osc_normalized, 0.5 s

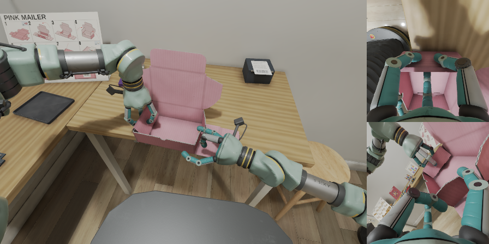R 445 29 889, 35 93 -3, 12 -8 -99, 90, tips 0 28 101, 57 41 148, -52 30 146. L 524 222 853, 0 0 -100, 91 41 0, 31, tips 0 23 147, 21 -11 146, -19 -13 147. Base. Head 8 48. Camera 103 11 1338, 66 9 -75, 14 -99 0

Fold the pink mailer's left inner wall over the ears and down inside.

[0.000, 0.000, 0.000, 0.000, 0.000, 0.000, -0.26, 0.000, 0.000, -0.005, 0.000, 0.000, 0.000, 0.000, 0.000, 0.000, 0.046, -0.009, -0.016, 0.000, 0.000, 0.000, 0.61, 0.000, 0.000, 0.000, -0.011, -0.009, 0.004, -0.007, 0.008, -0.005, 0.000, 0.000, 0.000, 0.000, 0.000]
